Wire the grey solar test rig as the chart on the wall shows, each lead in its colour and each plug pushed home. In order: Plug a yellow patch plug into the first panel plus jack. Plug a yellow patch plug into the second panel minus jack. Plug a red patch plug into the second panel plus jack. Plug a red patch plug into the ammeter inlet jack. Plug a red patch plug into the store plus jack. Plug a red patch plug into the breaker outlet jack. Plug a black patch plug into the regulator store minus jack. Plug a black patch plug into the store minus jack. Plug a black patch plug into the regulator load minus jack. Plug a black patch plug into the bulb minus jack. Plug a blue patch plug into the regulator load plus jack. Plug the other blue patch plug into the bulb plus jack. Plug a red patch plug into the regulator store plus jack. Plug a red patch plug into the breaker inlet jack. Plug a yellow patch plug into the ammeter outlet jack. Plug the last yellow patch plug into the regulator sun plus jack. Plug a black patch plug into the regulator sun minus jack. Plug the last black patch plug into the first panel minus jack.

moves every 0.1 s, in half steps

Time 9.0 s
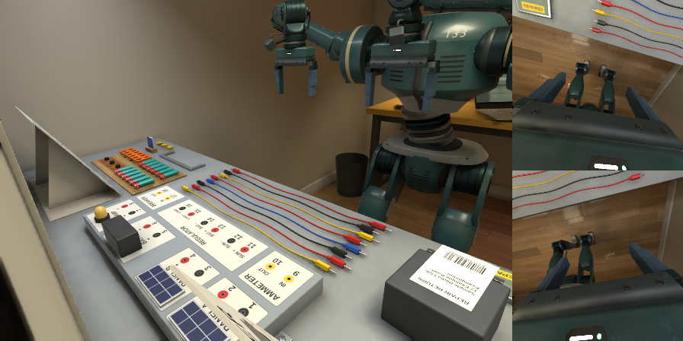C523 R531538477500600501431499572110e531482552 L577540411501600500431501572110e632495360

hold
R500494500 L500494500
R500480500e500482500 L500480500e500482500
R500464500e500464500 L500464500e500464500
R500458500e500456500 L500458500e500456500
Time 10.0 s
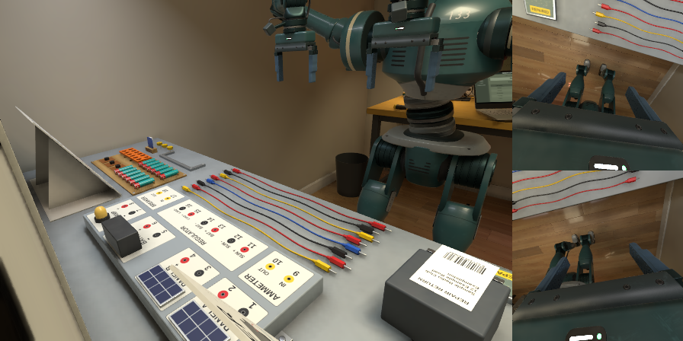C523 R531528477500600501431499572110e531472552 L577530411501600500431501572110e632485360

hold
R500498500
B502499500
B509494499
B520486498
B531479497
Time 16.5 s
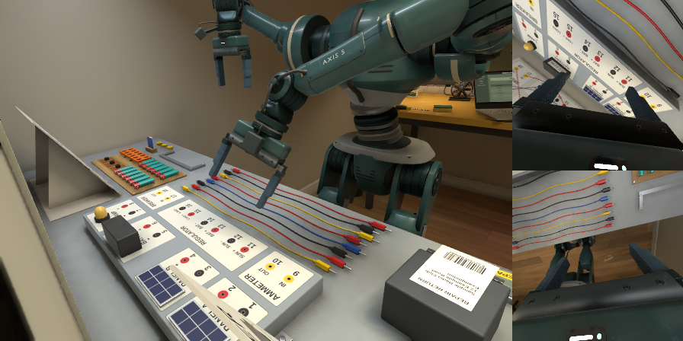C523 R486528472500600501432499574110e488472547 L490573381453586482583536457110e575493356

L579544429486426458500e469494526
L576524439482430466500e469496526
L572510449478436470500
L567496458476440473500
L560488468475444477500
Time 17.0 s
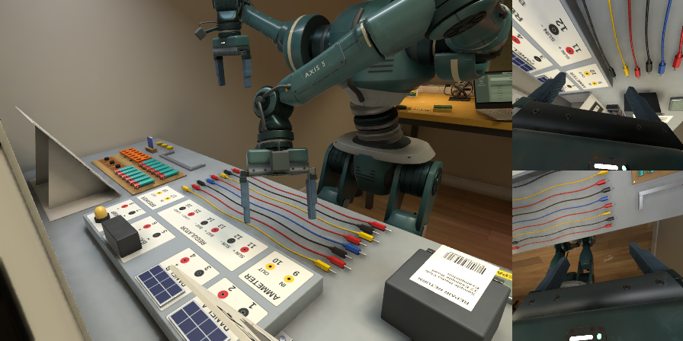C523 R486528472500600501432499574110e488472547 L511579366504588453599504515110e568493362

L554482476473450482500
L548478482474458485500
L543476487477464487500
L535476491478470489500
L527478494480474490500
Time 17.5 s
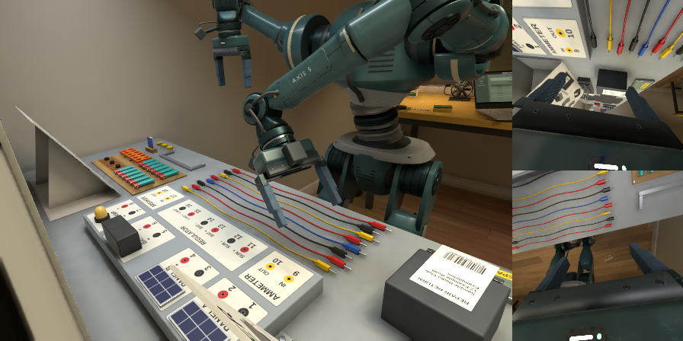C523 R486528472500600501432499574110e488472547 L524573361536573442586498551110e563493367

L523482499484480491500
L517484499488484495500e491492513
L511488499493490496500e494492510
L506494500494494498500e496502504
L503498500
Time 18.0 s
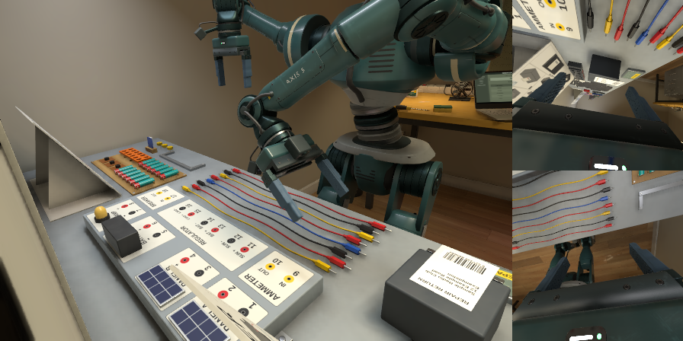C523 R486528472500600501432499574110e488472547 L528569361548564440578500562110e561493370

L500500500
hold
hold
hold
R503502497497502497500
R504502493493506493500
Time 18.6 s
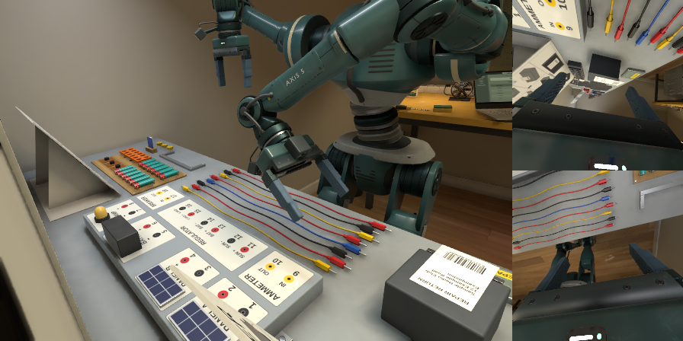C523 R486528471501600499433501574110e488472547 L528569361548564440578500562110e561493370

R508502488488512489500e503508511
R510502482484516485500e505508512
R511502475480520480500e502516513
R512500468476524476500e502522515
R512494462471528472500e503528521
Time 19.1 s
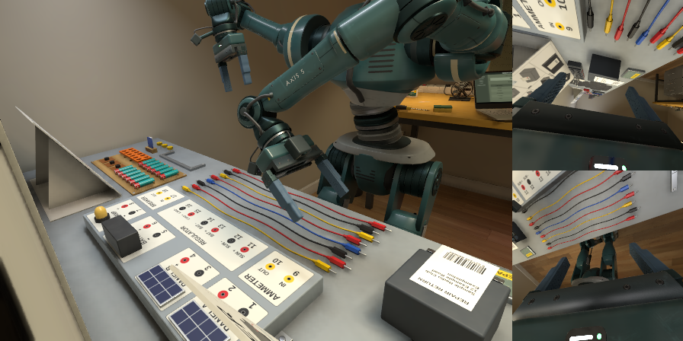C523 R489529465517596479451526583110e489476550 L528569361548564440578500562110e561493370

R512488457468534466500e501534520
R508482449464538460500e501540523
R502474443461542457500e503542521
R495464439459546450500e501550523
R483456437458548444500e497554516
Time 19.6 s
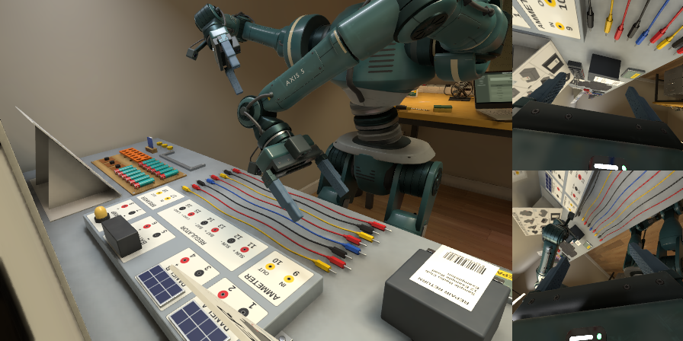C523 R489521450536569438504566575110e489487556 L528569361548564440578500562110e560493370

R469450438458550439500e495558512
R455448439458552433500e493560507
R441448443460552427500e489564501
R427454446463552421500e484566494
R413464450465552416500e482566490
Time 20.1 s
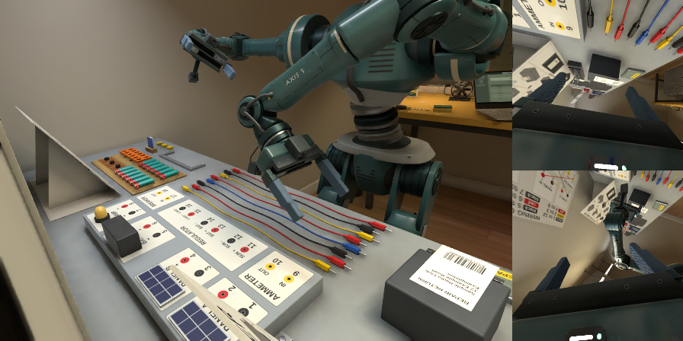C523 R474508434525516405578555530110e487504557 L528569361548564440578500562110e561493370

R404482455471552412500e480562480
R398502455476550409500e479560473
R399526454480546408500e474554463
R406554452486544405500e472546456
R419580450494542404500e472544451
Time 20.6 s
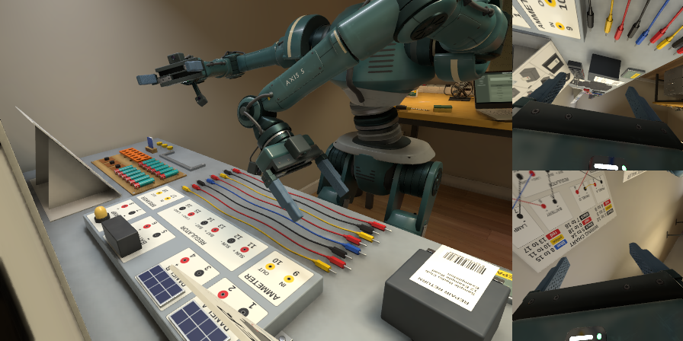C523 R447515422482495402595473484110e480519548 L528569361548564440578500562110e561493370

R439604446503538406500e470538441
R460620446510536413500e468526437
R481632449518536417500e468516431
R503640454526536422500e469510427
R519640469534536429500e471504424
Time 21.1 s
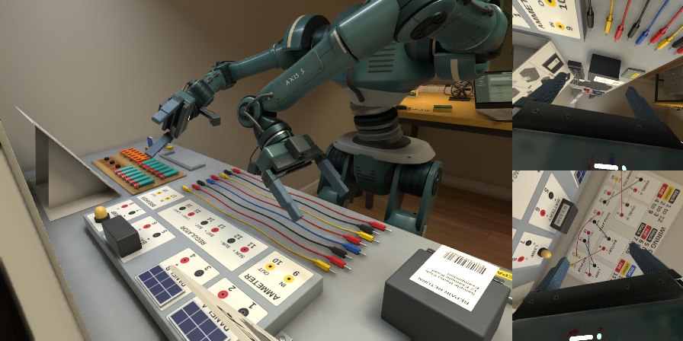C523 R441550408460535415537422450110e472526530 L528569361548564440578500562110e560493370

R529634486540536440500e473490425
R533620505545538449500e474478426
R531602522547540459500e477470429
R525582541549540472500e482466433
R516560554551540481500e486464437
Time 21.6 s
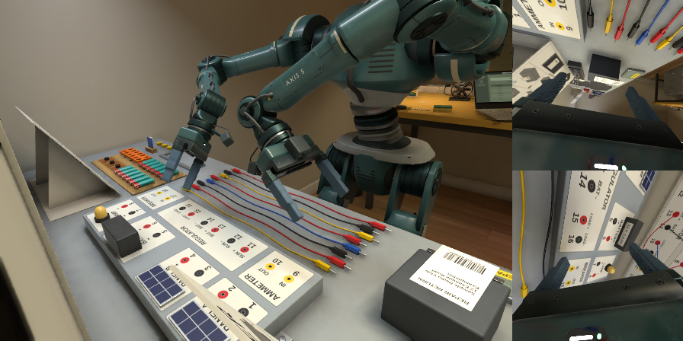C523 R449578412458580456483446418110e466521511 L528569361548564440578500562110e561493370

R508540566549540490500e489456443
R502524574547540499500e494456444
R493506577546538506500e497456449
R490492577545536510500e499454453
R487480574542532513500e502458459 Le503504497
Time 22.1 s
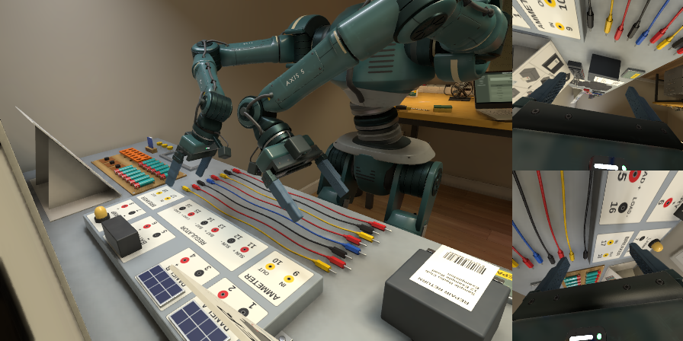C523 R449582432450586510452482414110e465509496 L528569361548564440578500562110e560493370

R486472570538530515500e504464466
R485466565534526516500e505464467
R488466556531522517500e505468473
R490464547526518515500e506472478
R491468537522516511500e505476486
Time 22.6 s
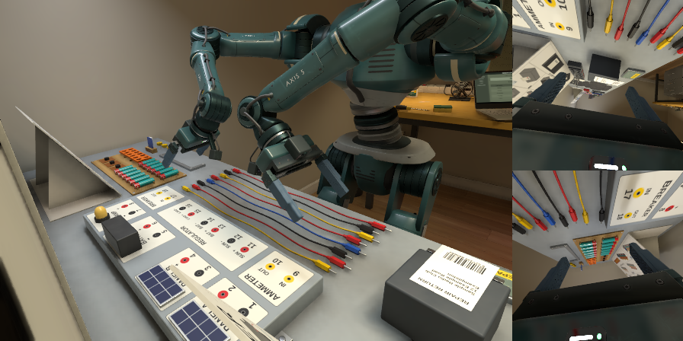C523 R445573448444570544436497423110e466499489 L528569361548564440578500562110e561493369

R493472529516512509500e505480486
R496480520512508508500
R498488511506506505500
hold
R499500501
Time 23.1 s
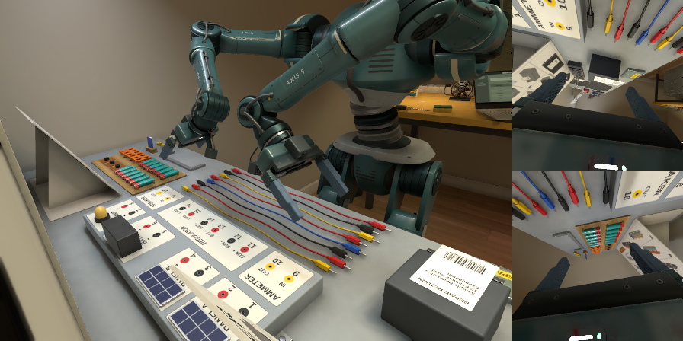C523 R444569452444564552431500427110e467496487 L528569361548564440578500562110e561493369

hold
hold
R500542503501500499460 L500540503501500499460
R499584504501498499460 L500582506501500499460e481554512
R499602504500498500460 L499602504500500500460e480566517
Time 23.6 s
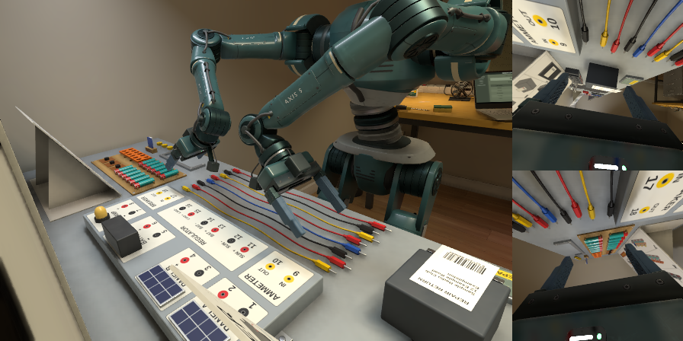C523 R444581453444564553432501427092e467502485 L528581362548564440578499562097e559499371

R499592504500500500460 L499592504501500501460e484560515
R500556503500500500460 L502556504501500501460
R500518500500498500461 L499518501500500500460
L499500501500500500466
R501500501500500500500 L500498500
